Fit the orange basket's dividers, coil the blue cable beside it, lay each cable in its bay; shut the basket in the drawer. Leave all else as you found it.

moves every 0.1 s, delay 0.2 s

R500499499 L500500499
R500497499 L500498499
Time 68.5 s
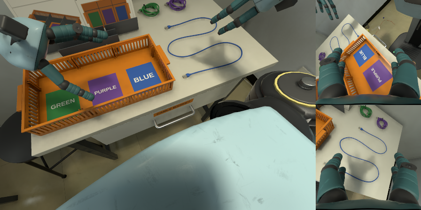C564 R550555352473574561566468568112t519434631i519566631m481566631r481434631e609532259 L462558303576564512479543412112t519566631i519434631m481434631r481566631e392570243 E466564

R500492499e500493500 L500493499e500493500
R500485499e500485500 L500485499e500486500
R500478498e500478500 L499478498e500479500
R500472498e500475501 L499472498e500474501
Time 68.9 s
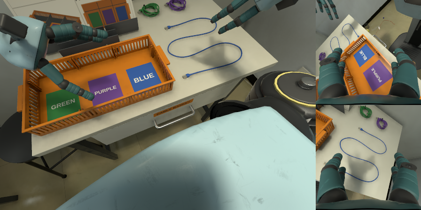C564 R550555352473574561566468568112t519434631i519566631m481566631r481434631e609532259 L462558303576564512479542412112t519566631i519434631m481434631r481566631e392570243 E466564

R499469498e500474502 L500469498e500472502
R499471499e500475502 L500471499e500473502
R499475499e500477501 L500475499e500476501
R500478499e500478500 L500478499e500478500
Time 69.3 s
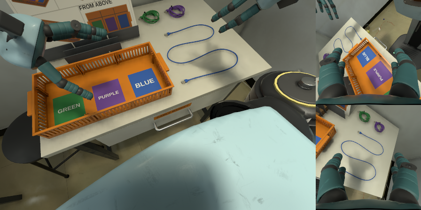C564 R550553352473574561566468568112t519434631i519566631m481566631r481434631e609533259 L462556303576564512479542412112t519566631i519434631m481434631r481566631e392570243 E466564

R500478499e500478500 L500479499e500479499
R500477498e500478500 L500477499e500478500
R500477498e500478500 L500478498e500478500
R500477498e500478500 L500477498e500478500
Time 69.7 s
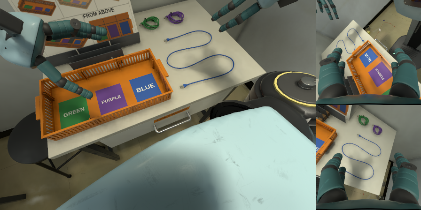C564 R550553352473574561566468568112t519434631i519566631m481566631r481434631e609532259 L462556303576564512479542412112t519566631i519434631m481434631r481566631e392569243 E466564

R500477499e500478501 L499478498e500478499
R500477499e500477501 L499477499e500478500
R499478499e500477500 L499478499e500478500
R499479498e500478500 L500479499e500479500
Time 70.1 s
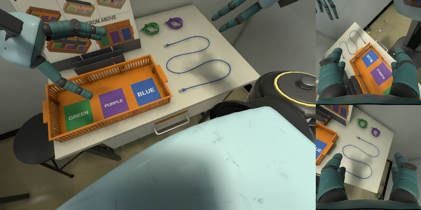C564 R550553352473574561566468568112t519434631i519566631m481566631r481434631e609533259 L461556303576564512479542412112t519566631i519434631m481434631r481566631e392570243 E466564

R500480498e500479500 L500480499e500480499
R500484498e500479498 L500484498e500482497
R500490499
hold
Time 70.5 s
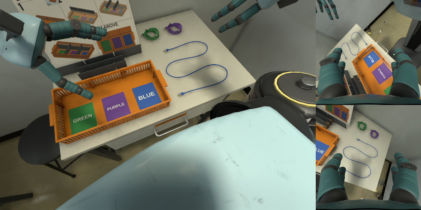C564 R550554352473575561566468568112t519434631i519566631m481566631r481434631e609532259 L462557303576564512479543412112t519566631i519434631m481434631r481566631e392570243 E466564

L500499499
hold
hold
hold
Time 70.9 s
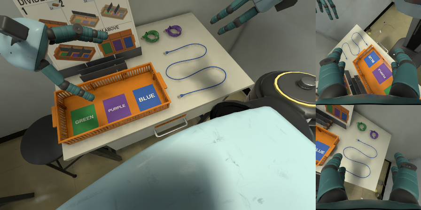C564 R550555352473574561566468568112t519434631i519566631m481566631r481434631e609532258 L462558303576564512479542412112t519566631i519434631m481434631r481566631e392570243 E466564

R493506507498501500500e504502520 L502494512t500495500i500505500m500505500r500495500
R484514517496501499500e504498540 L504490525t500488500i500512500m500512500r500488500
R472523527493502499500e501492560 L504491524t500488500i500512500m500512500r500488500
R463529530492502498500e495491571 Lt500489500i500511500m500511500r500489500
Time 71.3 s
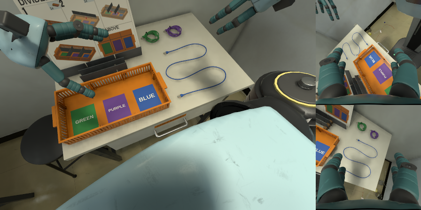C564 R546558356474577559567470568112t519434631i519566631m481566631r481434631e610532265 L462556308576564512478542412101t519558631i519441631m481441631r481559631e394569246 E466564

R454531524491503498500e489498578 Lt500489500i500511500m500511500r500489500
R448531514491503498500e485511578 L499499498t500489500i500511500m500511500r500489500
R447533501491503499500e479525574 Lt500489500i500511500m500511500r500489500
R447535492491503499500e474536569 Lt500489500i500511500m500511500r500489500
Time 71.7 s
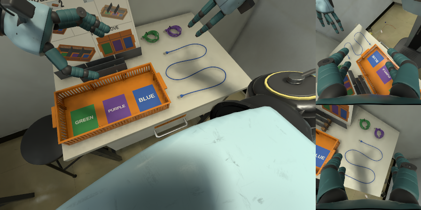C564 R530570363478584550568477569112t519434631i519566631m481566631r481434631e607531291 L463556310576564512479542412074t519544631i519454631m481454631r481546631e395567248 E466564

R450536484490503499500 Lt500489500i500511500m500511500r500489500
R452537481489504499500 Lt500489500i500511500m500511500r500489500
R451537488489504498500 Lt500488500i500512500m500512500r500488500
R451536496489503498500e446556546 Lt500488500i500512500m500512500r500488500
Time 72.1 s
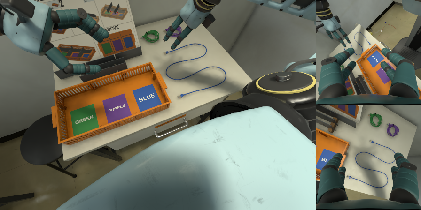C564 R515582359481589541571484569112t519434631i519566631m481566631r481434631e597546314 L463556310576564512479542412052t519533631i519464631m481464631r481536631e395567248 E466564

R457532501491502498500 Lt500492500i500513500m500513500r500487500
R467524502494502499500 Lt500494500i500506500m500506500r500494500
R480513500497501499500 Li500506500m500506500r500494500
Lt500493498i500508497m500508497r500492497
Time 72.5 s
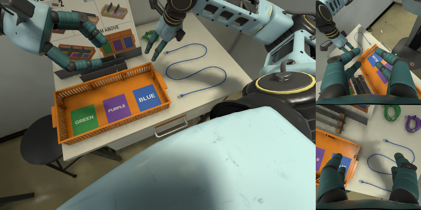C564 R500594359485594530573490568112t519434631i519566631m481566631r481434631e580562327 L463556310576564512479542412028t519521631i519477632m481477632r481523632e395567248 E466564

R498500499 Lt500498499i500502499m500502499r500498499
Lt500501500i500501500m500501500r500499500
Lt500502501
hold
hold
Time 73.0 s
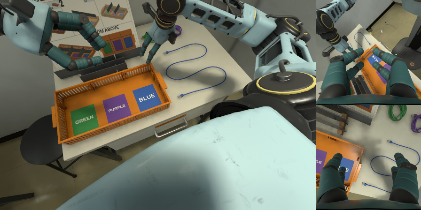C564 R498595359485594529573490568112t519434631i519566631m481566631r481434631e578564328 L463556310576564512479542412022t519519631i519481631m481481631r481519631e395567248 E466564

L500499498
R500498498 L500499497
hold
hold
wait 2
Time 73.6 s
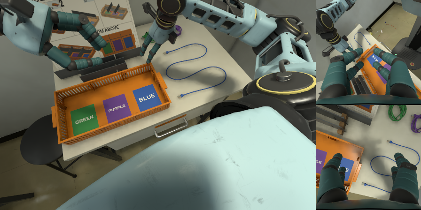C564 R498595359485594529573490568112t519434631i519566631m481566631r481434631e578564328 L463555309576564512479542412022t519519631i519481631m481481631r481519631e395567248 E466564

L499500501502499500500
L499501507505498501500
L498504517510496501500
L497506528516494503500e498499498
L494507539523491505500e497500496
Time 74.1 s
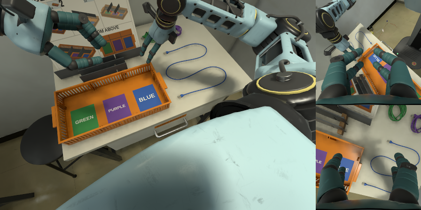C564 R498595359485594529573490568112t519434631i519566631m481566631r481434631e578564328 L463556312575564518480547414022t519519631i519481631m481481631r481519631e395567248 E466564

L489507548530490508500e496500495
L484505554537489511500e496502494
L478502558544490517500e495503492
L474495558551491523500e495504491
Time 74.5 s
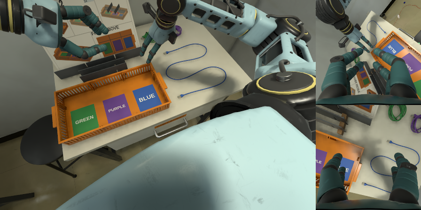C564 R497595359485594529573490568112t519434631i519566631m481566631r481434631e578564328 L459559329567559545483571432021t519519631i519481631m481481631r481519631e394567246 E466564

L471486554558493530500e494504490
L471475545564496539500e492503488
L476464531569499548500e491502486
L487457512572502557500e490500485
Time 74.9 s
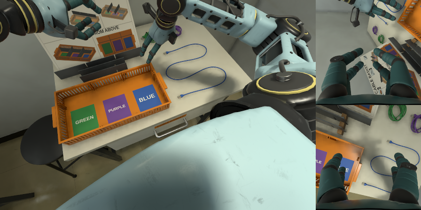C564 R498595359485594529573490568112t519434631i519566631m481566631r481434631e578564328 L449555351545534583458590486021t519519631i519481631m481481631r481519631e392568243 E466564

L498454491573504564500e488498482
L504454470572505571500
L509461454570506576500
L514477443567507580500
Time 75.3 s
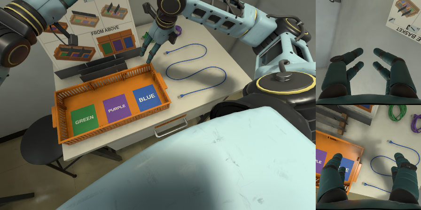C564 R498595359485594529573491568112t519434631i519566631m481566631r481434631e578564328 L446538351542486590412520544021t519519631i519481631m481481631r481519631e388567237 E466564

L519502438562510583500e482483467
L519530437557513585500e484482466
L511557440550516586500e487484466
L495576444542520586500e489484466
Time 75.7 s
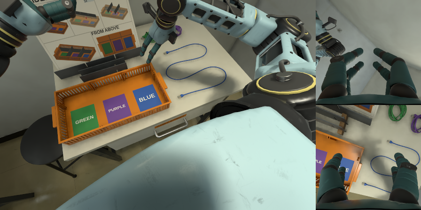C564 R498595359485594529573491568112t519434631i519566631m481566631r481434631e578564328 L453536331571481567455413522021t519519631i519481631m481481631r481519631e381561226 E466564

L475588449533522585500e491484466
L453591454525522583500e494484469
L434586458516522579500e495485468
L419576460508521574500e497487471
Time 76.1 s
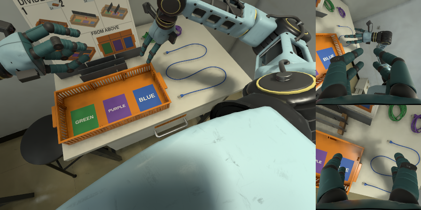C564 R498595359485594529573491568112t519434631i519566631m481566631r481434631e578564328 L444570310575544550561426473021t519519631i519481631m481481631r481519631e378556212 E466564

L411561461502518568500e499489474
L408546462496515562500
L411531463493512555500
L419518464490509548500
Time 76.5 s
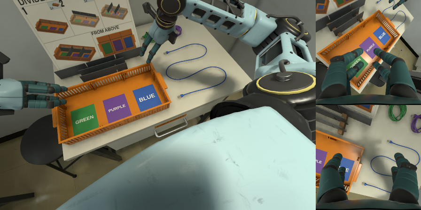C564 R498595359485594529573490568112t519434631i519566631m481566631r481434631e578564329 L412592297530587540588491454021t519519631i519481631m481481631r481519631e377552202 E466564

L430508467490506540500
L443502471490504532500
L456498476492502525500
L470497483494501517500
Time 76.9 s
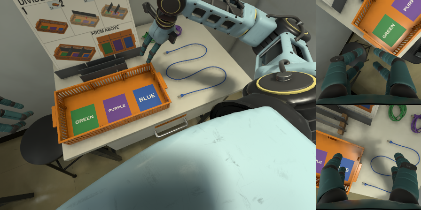C564 R498595359485594529573490568112t519434631i519566631m481566631r481434631e578564329 L387596286490595529581525446021t519519631i519481631m481481631r481519631e378549195 E466564

L484498490496500510500
L494499495
hold
L500499499
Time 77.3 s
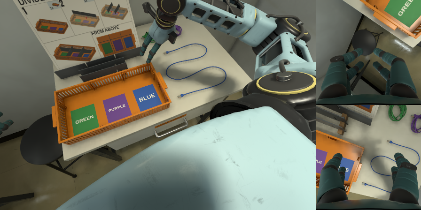C564 R498595359485594529573490568112t519434631i519566631m481566631r481434631e578564329 L381595282479595525577531445021t519519631i519481631m481481631r481519631e378549193 E466564

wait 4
L502500500
hold
hold
hold
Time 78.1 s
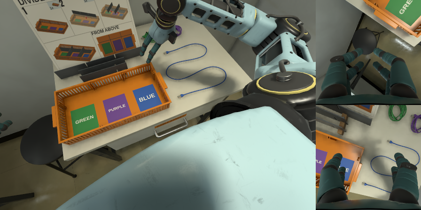C564 R498595359485594529573490568112t519434631i519566631m481566631r481434631e578564329 L381595282479595525577532445021t519519631i519481631m481481631r481519631e378549193 E466564

hold
B503493495
B509480485
B514467474
R505503505499500501500 B518457465
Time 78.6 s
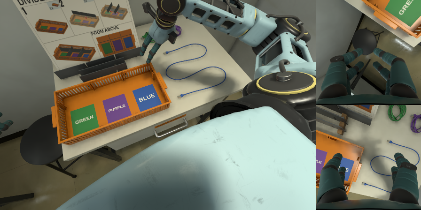C564 R498594360486594530573489568112t519434631i519566631m481566631r481434631e579564331 L382596283480594526577532445021t519519631i519481631m481481631r481519631e380549196 E466564

B521450461
B521449461
B519455465
B515465472
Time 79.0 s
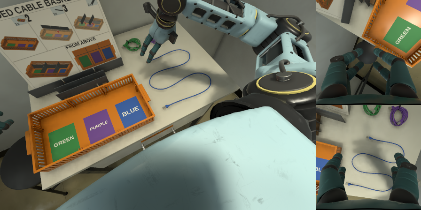C564 R498595359485595529573491568112t519434631i519566631m481566631r481434631e578564328 L381595282479595525577531445021t519519631i519481631m481481631r481519631e378549193 E466564

B510477481
hold
hold
B500500500
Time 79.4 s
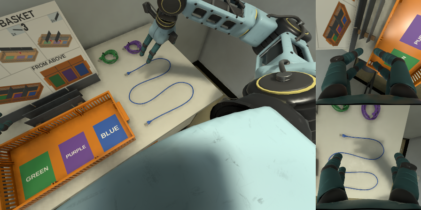C564 R497595358484594529573491568112t519434631i519566631m481566631r481434631e577564327 L381595281479595525577532445021t519519631i519481631m481481631r481519631e377549191 E466564

E510496
E536487
E569476
E595466
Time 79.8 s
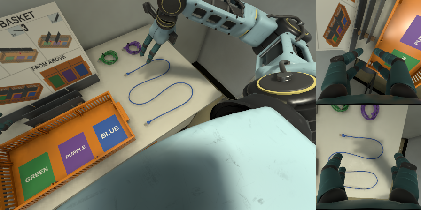C563 R500595359486594530574491566112t519434631i519566631m481566631r481434631e580564327 L382595285480595525576532443021t519519631i519481631m481481631r481519631e377549196 E468563

E605463
E595466
E566477
hold
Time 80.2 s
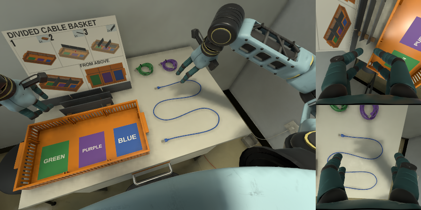C555 R553597343500594533596491528112t519434631i519566631m481566631r481434631e612567280 L415598327493595532544532416021t519519631i519481631m481481631r481519631e372552249 E493554

hold
hold
hold
hold
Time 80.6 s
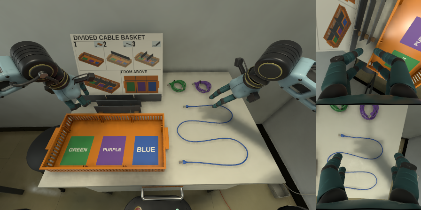C552 R566598335504594533598491516112t519434631i519566631m481566631r481434631e617567265 L427599335496595532534532411021t519519631i519481631m481481631r481519631e375552263 E500552

hold
L508504509497503500500t500497500i500503500m500503500r500497500
L517509520493507501500t500497499i500505499m500505499r500495499
L527516533489512501500t500491496i500513495m500513495r500487495
L534519541487515501500t500496499i500505499m500505499r500495499
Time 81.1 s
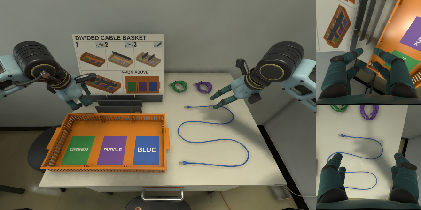C552 R566598335504594533598491516112t519434631i519566631m481566631r481434631e617567265 L429600339497596529530528409017t519517631i519483631m481483631r481517631e378553268 E500552

L539521545486516501500t500501501i500498501m500498501r500502501
L539522546485516501500
L537525542486515501500
L532528537489514501500
